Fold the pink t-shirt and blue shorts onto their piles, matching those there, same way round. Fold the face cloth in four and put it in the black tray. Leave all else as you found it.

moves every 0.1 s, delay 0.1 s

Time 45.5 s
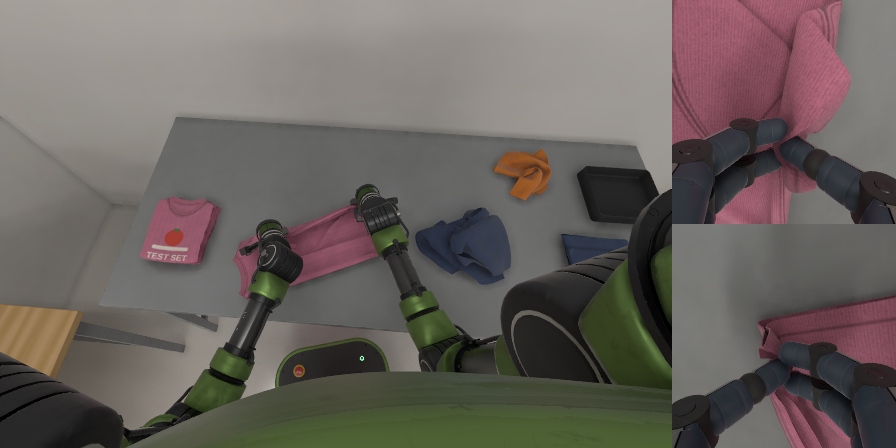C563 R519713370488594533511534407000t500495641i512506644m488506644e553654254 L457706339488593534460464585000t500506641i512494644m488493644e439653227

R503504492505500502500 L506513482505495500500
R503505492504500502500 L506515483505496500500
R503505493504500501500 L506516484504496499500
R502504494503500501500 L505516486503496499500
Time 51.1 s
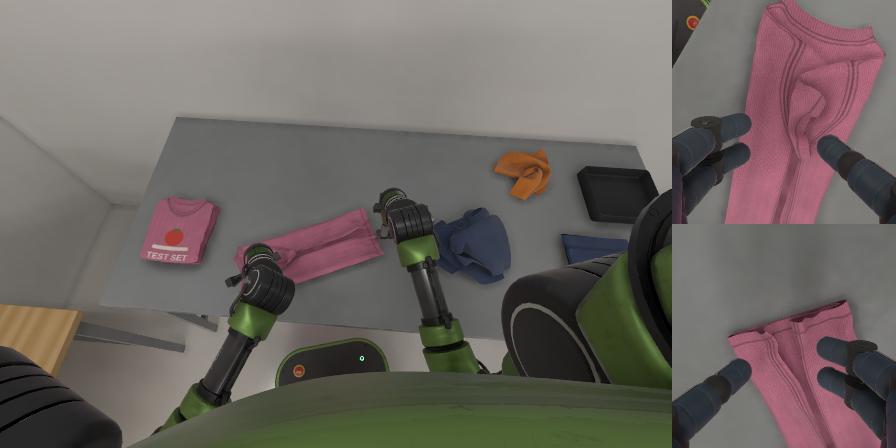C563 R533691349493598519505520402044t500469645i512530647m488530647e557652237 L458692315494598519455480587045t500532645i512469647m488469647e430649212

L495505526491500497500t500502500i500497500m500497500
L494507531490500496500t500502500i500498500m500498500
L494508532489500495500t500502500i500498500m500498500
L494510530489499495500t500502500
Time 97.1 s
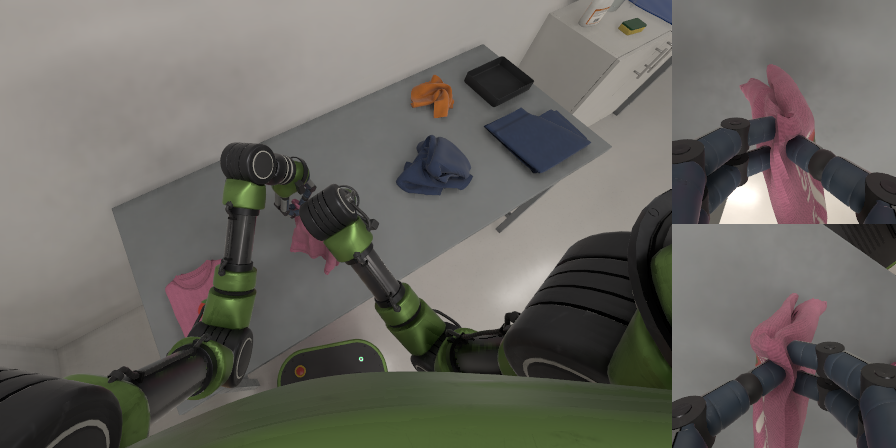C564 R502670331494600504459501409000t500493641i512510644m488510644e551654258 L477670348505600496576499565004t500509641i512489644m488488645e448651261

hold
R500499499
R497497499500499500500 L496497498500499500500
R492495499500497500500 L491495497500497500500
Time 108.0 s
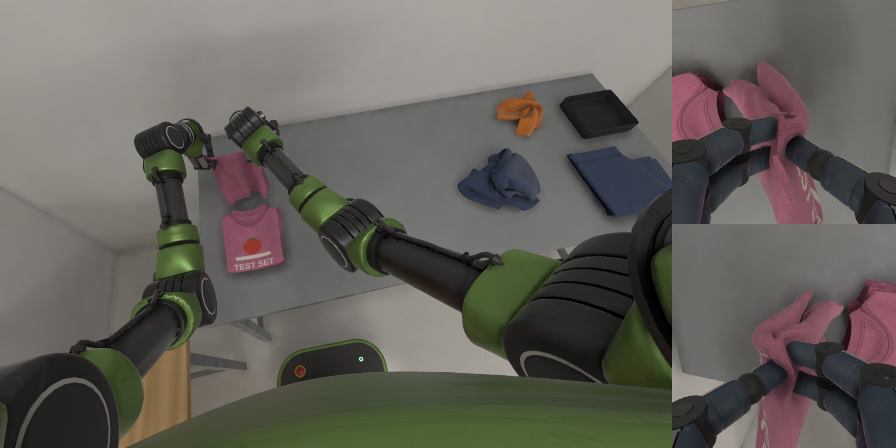C564 R439682399487597519537522410000t500494641i512509644m488510644e509626307 L411682393504597522504478597002t500508641i512489645m488488645e432642281

R505515487503500501500 L504514487503500501500
R506510481503500501500 L505510482503500501500
R507508475 L506508475
R508507471502500501500 L507507471502500500500
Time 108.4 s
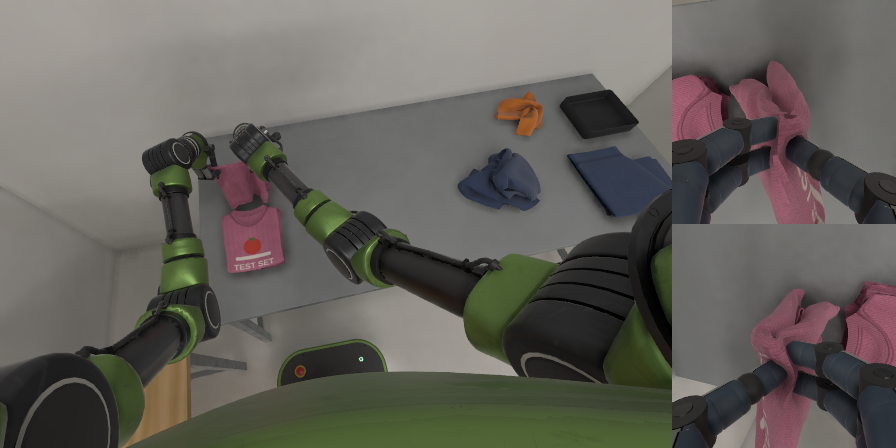C564 R441688394486597522537526411000t500494641i512509644m488509644e513632301 L412688388503597526504474597002t500508641i512490645m488488645e434646273

R508507469502500501500 L508507468502500500500
R509507468502500500500 L508507468502500500500
R508507469502500500500 L508507469502500501500
R508508470502500500500 L507508471502500501500
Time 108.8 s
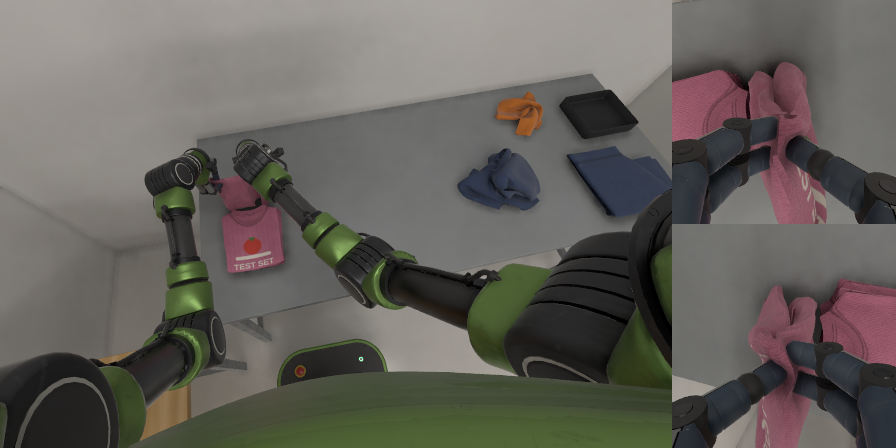C564 R443691384486596524536528411000t500494641i512509644m488509644e518639292 L414691377503596528504472596002t500508641i512490645m488488645e437650262

R507509472502500501500 L507509472502500501500
R507510474502501501500 L507509473502500500500
R507510474 L507510474502500500500
R507511474502500500500 L506510474502500500500
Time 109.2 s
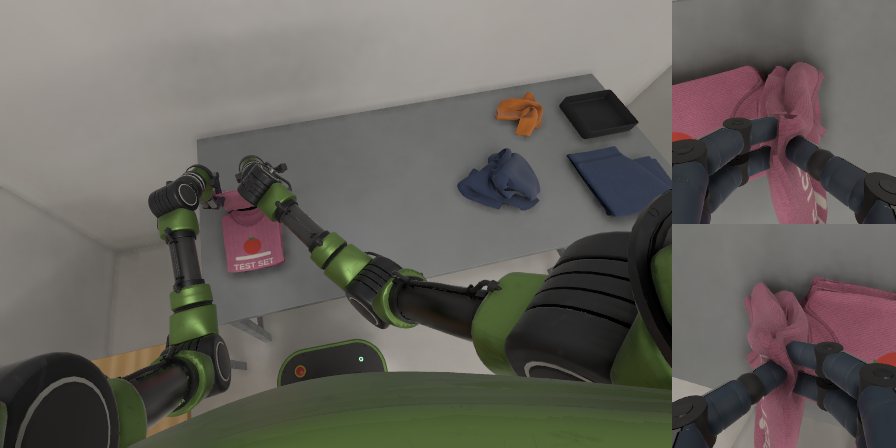C564 R444694376485595526536530412000t500494641i512509644m488509644e521643287 L416694369502595530504470595002t500508641i512490645m488488645e439652254

R507511474502500500500 L506511474502500500500
R507511474502500500500 L506511474502499500500
R507511474502500501500 L506512474502499501500
R507511475502500501500 L506511475502500501500
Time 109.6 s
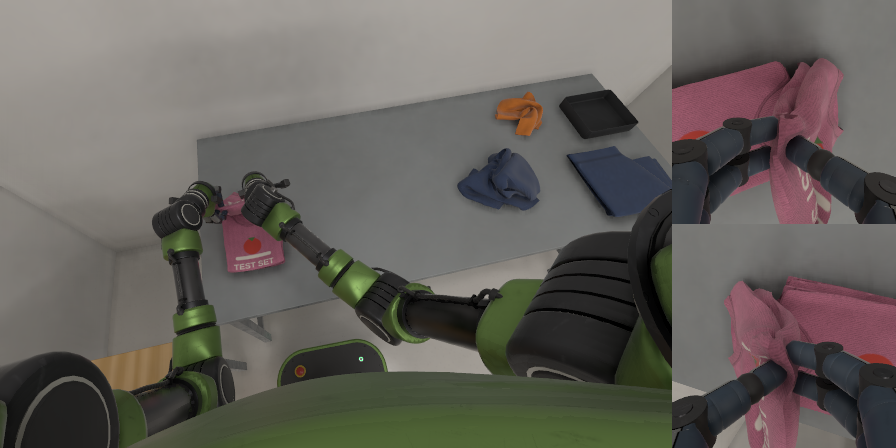C564 R446697367485595529536532412000t500494641i512509644m488509644e526647280 L418698361502595532504468595002t500508641i512490645m488489645e442653245

R507512475502500501500 L507512475502500501500
R507513475502500500500 L507512475502500500500
R506513475502500500500 L506513475502500500500
R506513476502500500500 L506513475502500500500
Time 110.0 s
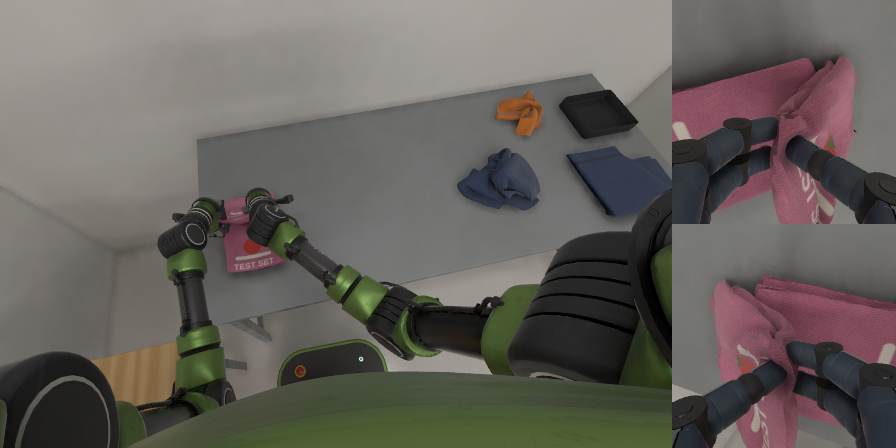C564 R448702359484594531535535413000t500494641i512509644m488509644e531650274 L420702353501594534504466594002t500508641i512490645m488489645e445654236

R507514476502500501500 L506513476502500501500
R506514476502500501500 L506513475502500501500
R507514476502500501500 L506514476502500501500
R506514476502500501500 L506514476502500500500
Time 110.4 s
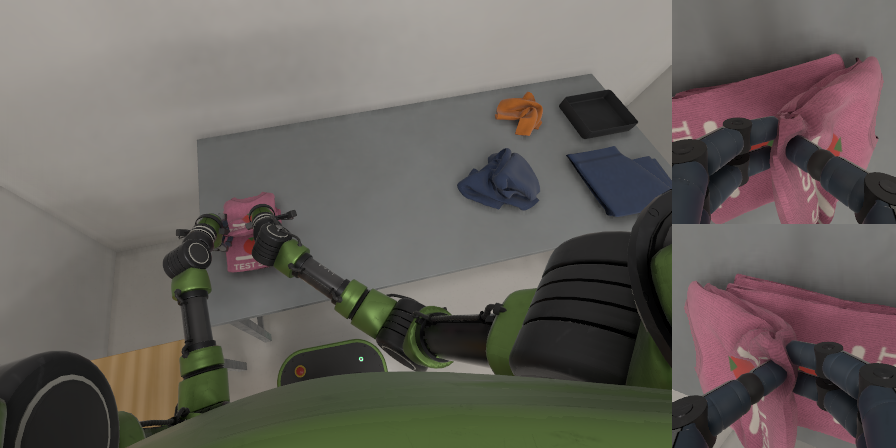C563 R450708350484593533535537414000t500494641i512509644m488509644e537652268 L422707344500593537504463593002t500508641i512490645m488489645e448653225

R506514476 L506515476502500500500
R506515476502500500500 L505515476502500500500
R506515477502500500500 L505515476502500501500
R506516477502500500500 L506515477502500501500
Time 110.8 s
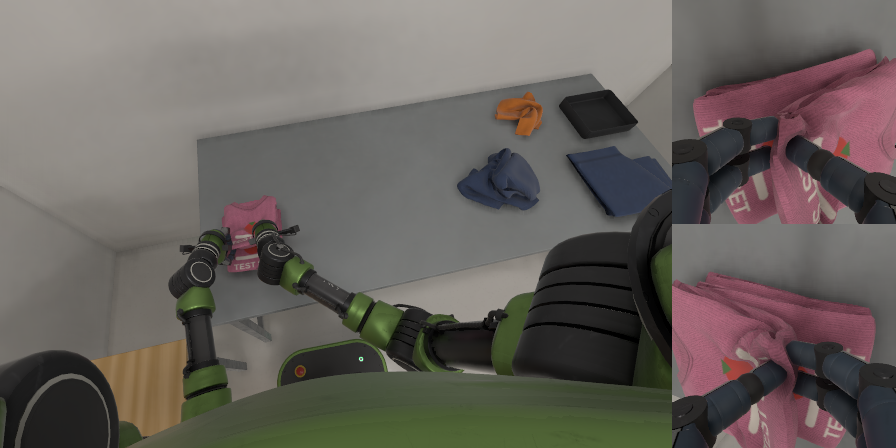C563 R452712343483592535535539415000t500494641i512509644m488509644e540653265 L423712337500592539504461592002t500508641i512490645m488489645e450652220

R506515479502500501500 L506515478502500500500
R505514480 L505514481502500500500
R505512484 L504511484
R503508488501500500500 L503508488
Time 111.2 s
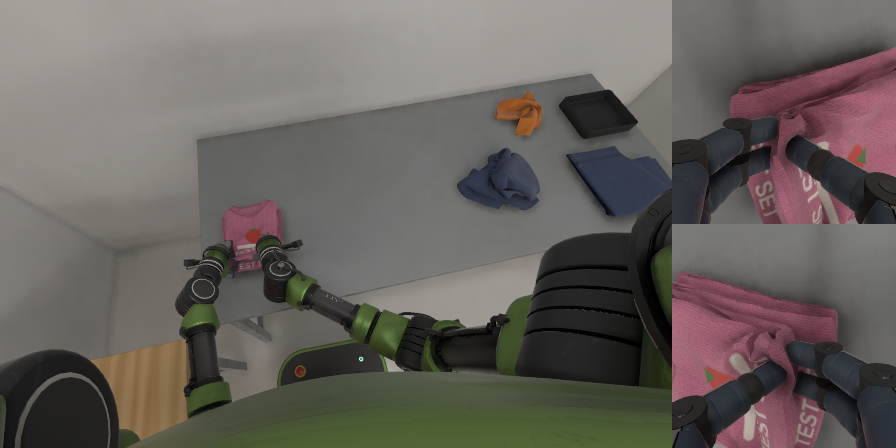C563 R453717336483591537535541416000t500494641i512509644m488509644e543653262 L425717330500591541505459591002t500508641i512490645m488489645e453650214

R502505493 L502505492501499500500
hold
hold
hold
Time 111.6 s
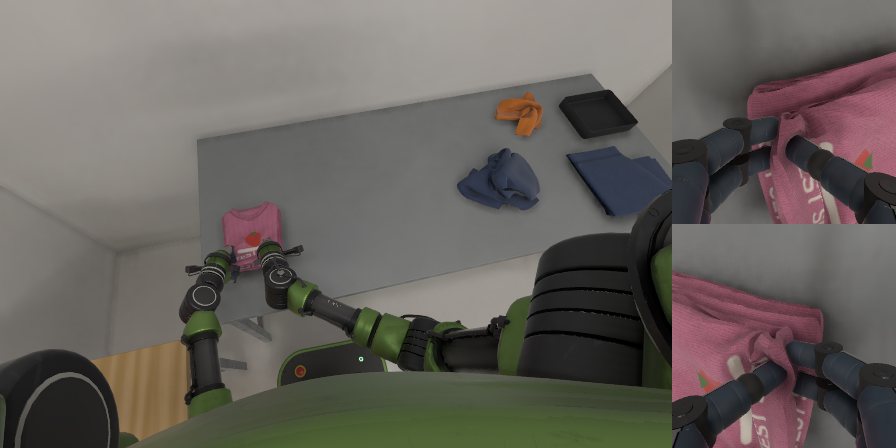C563 R454719334483591538535541416000t500494641i512509644m488509644e544653261 L425719328500591541504459591002t500508641i512490645m488489645e454650211

R501499499
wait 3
Rt500516492i500486494m500485494 Lt500483492i500515494m500516493
Rt500511495i500491496m500489496 L500499499t500485494i500513495m500514494
R501499498t500509497i500492497m500491497 Lt500487494i500512495m500513494
R502499497t500505498i500496498m500494497 L500499498500501501500t500492497i500508497m500509497
Rt500495502i500503501m500502500 L501499497t500503501i500499500m500500499
R502500496t500487503i500510502m500509501 L501499496t500511503i500492501m500493501
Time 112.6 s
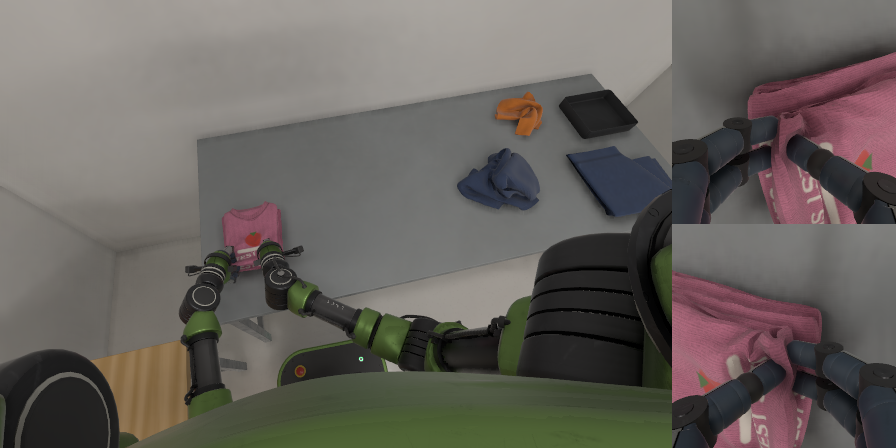C563 R454719334483591538535541416002t500492643i512510645m488511645e545653261 L425719327499591541505459591004t500510643i512489646m488488646e454649211

R502499496t500489503i500508502m500507501 L501499495t500511503
R502499495t500485502i500511501m500511501 L501499495t500514502i500489501m500489501
R501498494t500494501i500505500m500505501 L502498494t500507501i500495500m500495500
R501499493t500493500i500507500m500507500 L502498494t500506500i500494500m500494500
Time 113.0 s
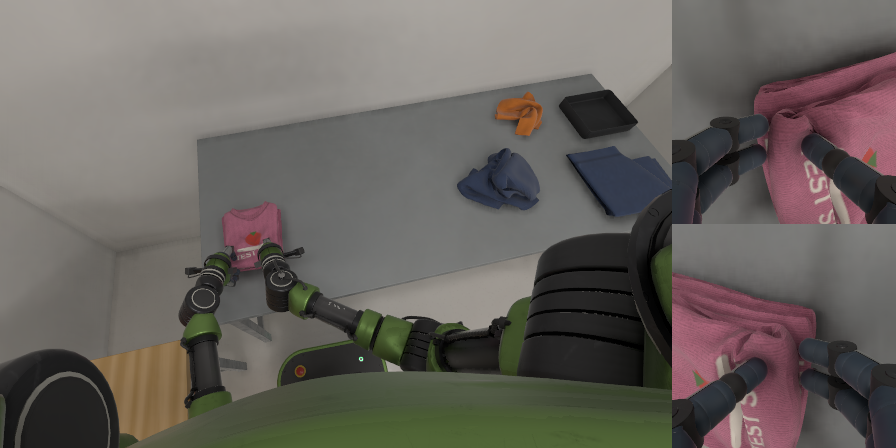C563 R454719333483591538535541416025t500478646i512520647m488520646e545653261 L425719326499591541505459591026t500523645i512479647m488479646e454649210

R502498493t500497500i500504500 L502498493t500503500i500496500m500496500
R503497491t500496500i500505500m500505500 L502497491t500504500i500495500m500495500
R504495487499500500500t500497500i500504500m500504500 L503495487499500499500t500504500i500495500m500496500
R505491481496500499500t500497500i500504500m500504500 L505491481496500499500m500496500
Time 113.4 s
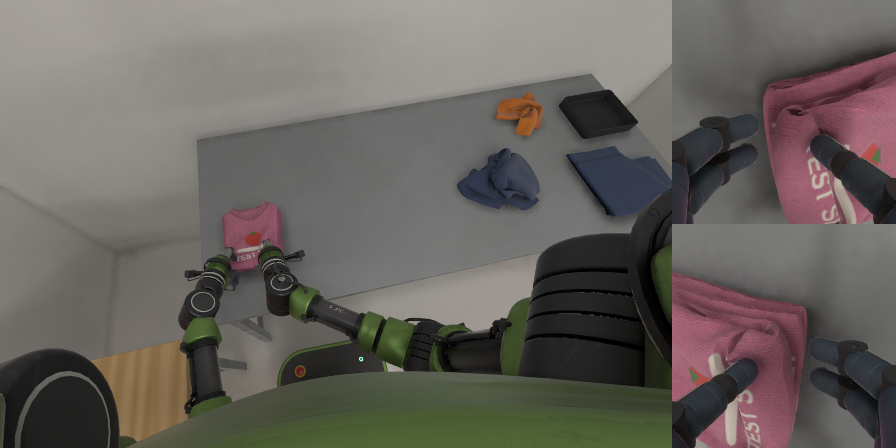C563 R455718330483591538534542416036t500473646i512526647m488525647e547654260 L426718324499591541505459591036t500528645i512474646m488474646e455648208

R506487478494500499500t500497500i500503500 L506487478494500499500t500502500i500497500m500497500
R505483481493499499500m500502500 L505483481493500499500
R504482486493499498500t500498500i500502500m500502500 L503482486493500498500t500501500
R503480491493499498500i500501500 L501480491493501498500t500501500i500499500m500499500
